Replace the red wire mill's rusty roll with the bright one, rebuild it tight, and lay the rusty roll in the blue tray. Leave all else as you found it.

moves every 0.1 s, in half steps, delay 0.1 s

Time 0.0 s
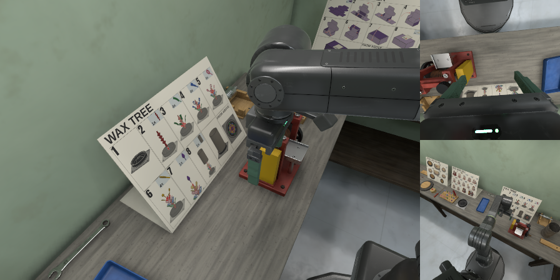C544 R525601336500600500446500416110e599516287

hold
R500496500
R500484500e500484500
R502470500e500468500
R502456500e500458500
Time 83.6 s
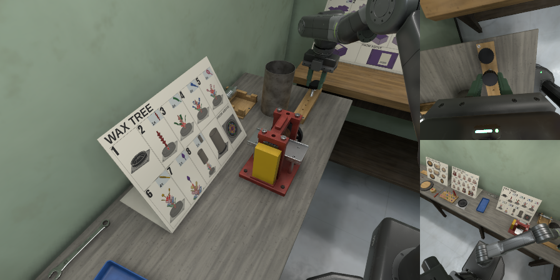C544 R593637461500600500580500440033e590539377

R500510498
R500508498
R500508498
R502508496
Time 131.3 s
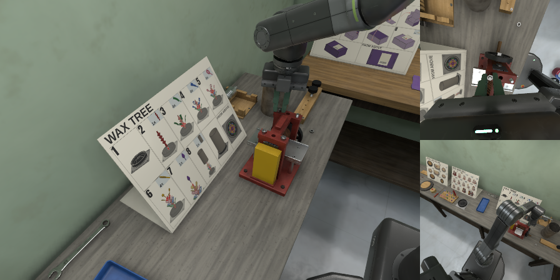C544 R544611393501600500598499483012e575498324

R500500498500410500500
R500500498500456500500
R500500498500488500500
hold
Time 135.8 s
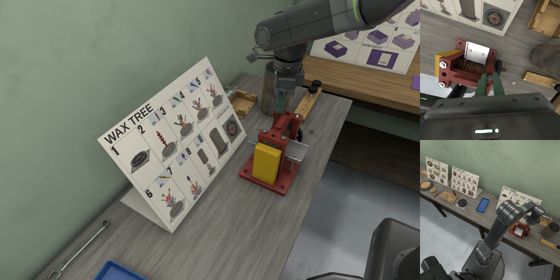C544 R544611393500600500518500598012e575498324

hold
R502500498500492500500
R502500498500452500500
R502500498500408500500
R502498498500388500500
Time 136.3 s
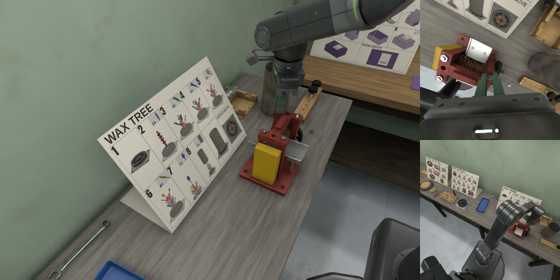C544 R544611393500600500483500599012e575498324

R502498498500384500500
R502498498500382500500
R502498498500382500500
R502498498500382500500
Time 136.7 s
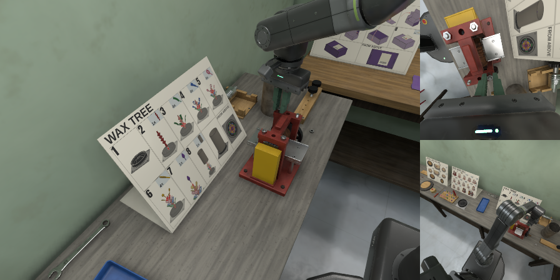C544 R544611393500600500414500551012e575498324

R500500498500382500500
R500500498500382500500
R500500498500382500500
R500500498500382500500
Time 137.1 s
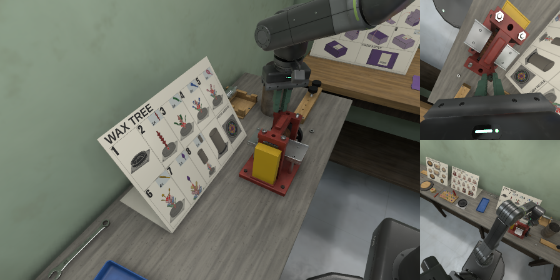C544 R544611393500600500406500467012e575498324

R500500498500382500500
R500500498500384500500
R500498498500384500500
R500498498500382502500
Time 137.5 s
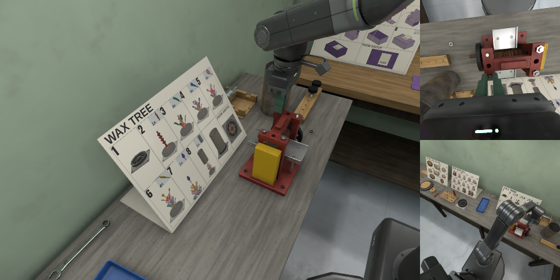C544 R544611393500600500465500407012e575498324

R500498498500382502500
R500498498500382500500
R500498498500382500500
R500498498500382500500
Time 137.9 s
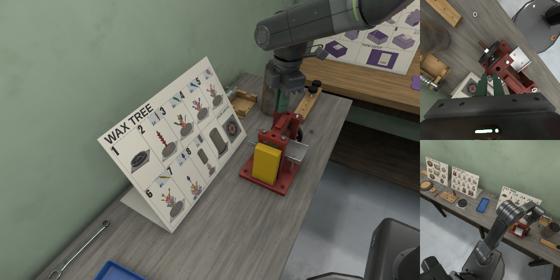C544 R544611393500600500549500413012e575498324

R500498498500382500500
R500498498500382500500
R500498498500382500500
R500498496500384500500
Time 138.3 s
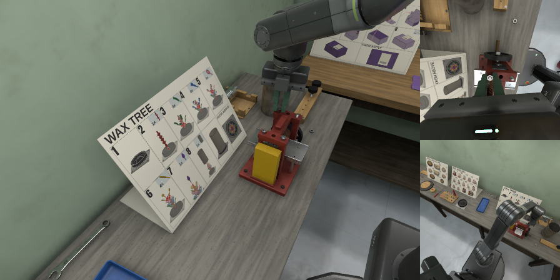C544 R544610393501600500598499482012e575498324

R500500496500392500500
R500500496500430500500
hold
hold
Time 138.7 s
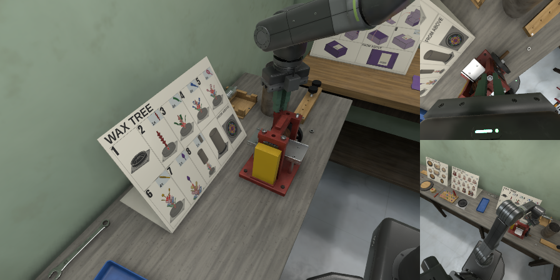C544 R544610393501600501594499534012e575498324

hold
R502500498498500500510
R502500498498500500508
hold
hold
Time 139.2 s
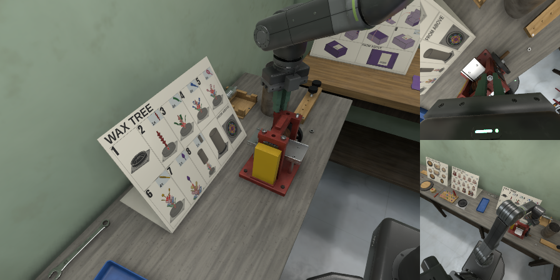C544 R544610393501600500594500534012e575498324

hold
hold
R500498498502526500500
R500498498502572500500
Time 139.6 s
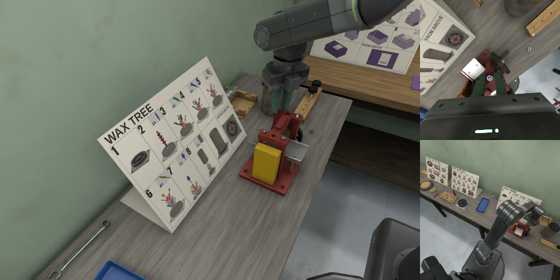C544 R544611393501600500595500532020e575498324

R500498496500606500500
R502498498500616500500
R502498498500618500500
R502498498500618500500
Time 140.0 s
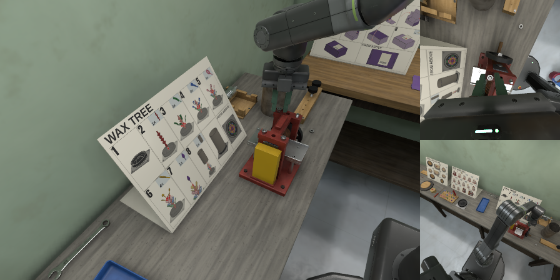C544 R544611393501600500591499458020e575498324

R500498498500618500500
R500498498502618500500
R500498498502618500500
R502498498500618500500
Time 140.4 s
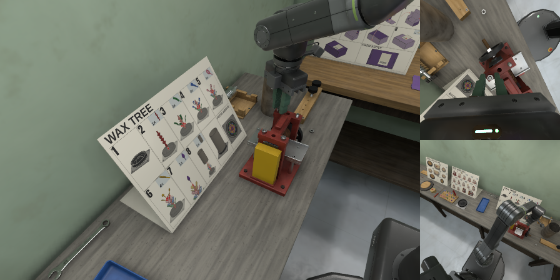C544 R544610393500600500526500403020e575498324

R502500498500618500500
R502500498500616500500
R500498496500616500500
R500498498500618500500
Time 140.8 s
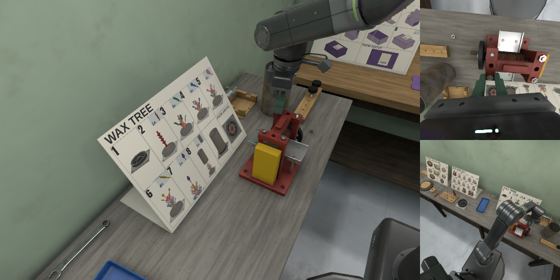C544 R544611393500600500443500418020e575498324

R500498498500618500500
R502498498500618500500
R502498498500618500500
R502498498500618500500
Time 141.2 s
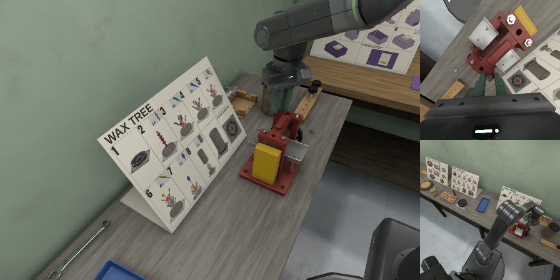C544 R544610393500600500400500492020e575498324

R500500498502618500500
R500500498502618500500
R502498498500616502500
R502498498500616502500
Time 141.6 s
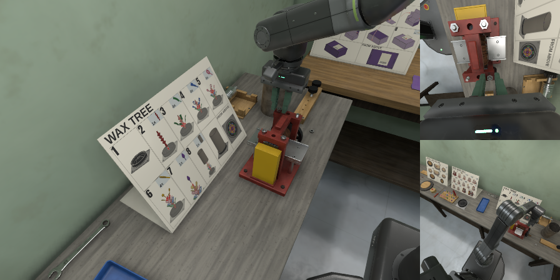C544 R544611393500600500430500571020e575498324

R502498498500618500500
R500498498500618500500
R500498498500592500500
R500498498500546500500
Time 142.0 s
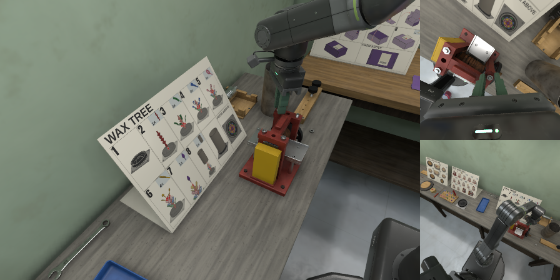C544 R544610393500600500507500600020e575498324

hold
hold
R502500498500498500486
hold
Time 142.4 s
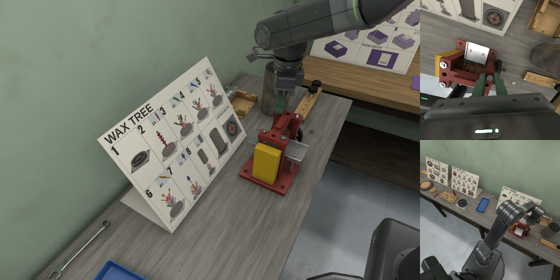C544 R544611393500600500518500598020e575498324

hold
hold
hold
hold
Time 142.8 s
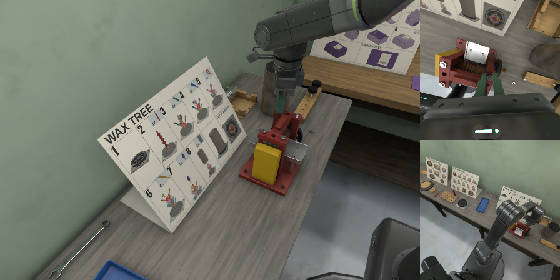C544 R544611393500600500518500598012e575498324

R502498498502492500500
R502498498502452500500
R502498498500408500500
R502498498500388500500
R500498498500384500500
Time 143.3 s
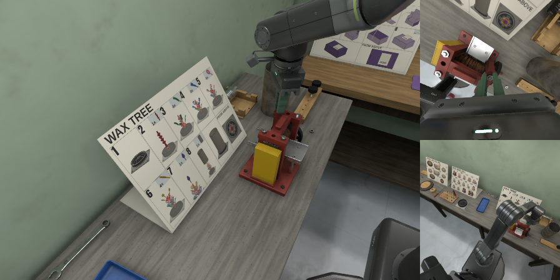C544 R544611393500600500473500596012e575498324

R500498498500382500500
R500498498500382500500
R500498498500382500500
R500498498500382500500
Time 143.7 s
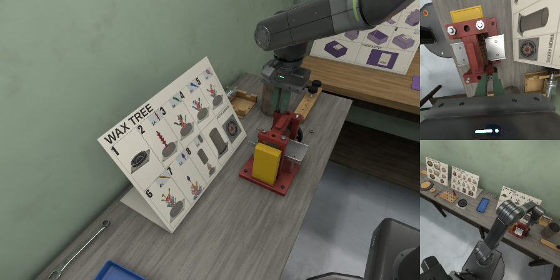C544 R544611393500600500409500541012e575498324

R500498498500382500500
R500498498500382500500
R500498498500382502500
R500498498500384502500
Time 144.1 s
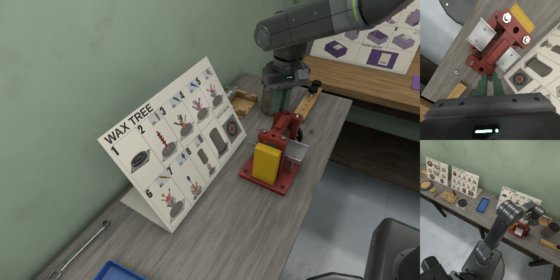C544 R544611393500600500410500456012e575498324

R500498498500384500500
R500498498500382500500
R500498498500382500500
R500498498500382500500
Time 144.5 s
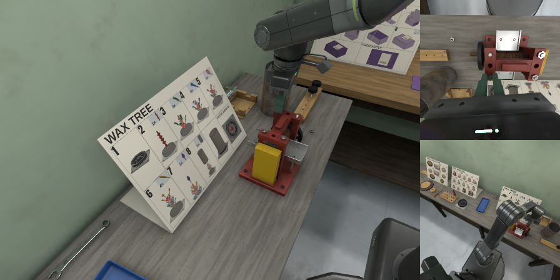C544 R544611393500600500475500403012e575498324

R500498498500382500500
R500498498500382502500
R500498498500382502500
R500498498500384500500
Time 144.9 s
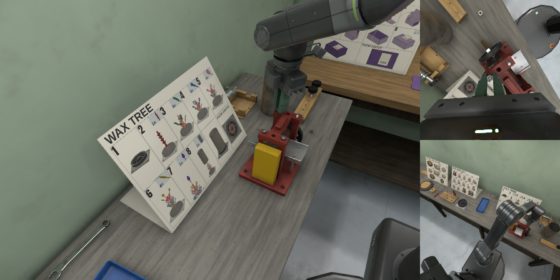C544 R544610393500600500559500419012e575498324

R500498498500384500500
R500498498500382500500
R500498498500382500500
R500498498500390500500
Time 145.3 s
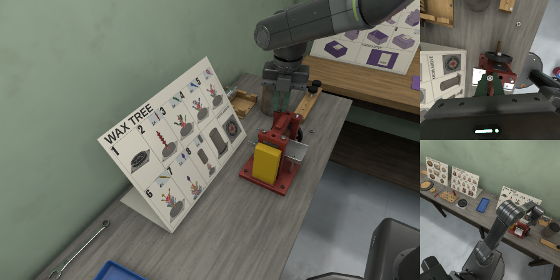C544 R544610393501600500600499492012e575498324

R500498498500430500500
hold
R500498498500496502500
hold
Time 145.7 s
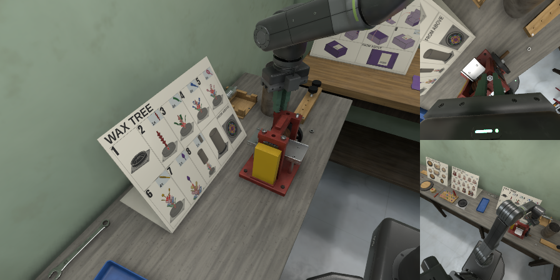C544 R544610393501600500594499534012e575498324

hold
R502498498500500500510
R502498498500500500508
hold
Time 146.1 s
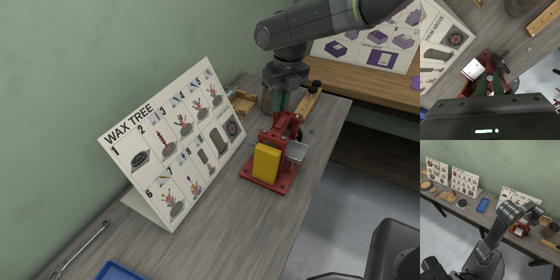C544 R544610393500600500594500534022e575498324

hold
R500498498500508500500
R500498498500550500500
R500498496500592500500
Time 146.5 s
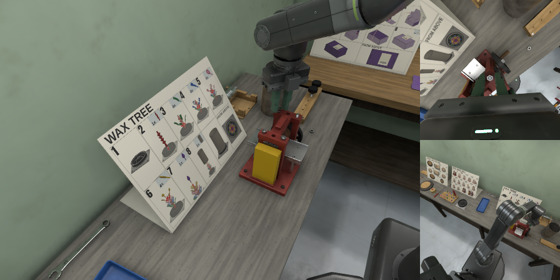C544 R544610393500600500598500519020e575498324

R502498496500612500500
R502498498500618500500
R502500498500618500500
R500500498500618500500
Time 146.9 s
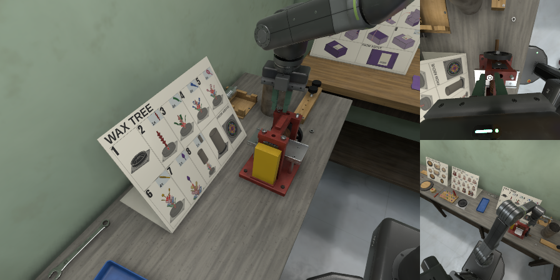C544 R544610393500600499579500439020e575498324

R500498498500618500500
R502498498500618498500
R502498498500618498500
R500498498500618500500
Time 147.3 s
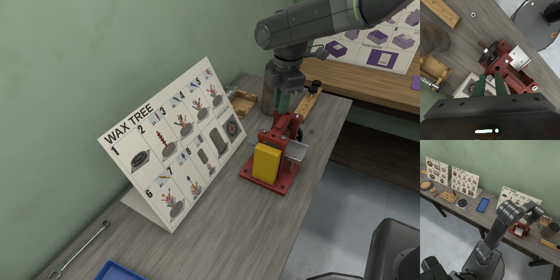C544 R544610393500600499504499400020e575498324

R500498498502616500500
R502498498500616500500
R502500498500618500500
R502500498500618500500
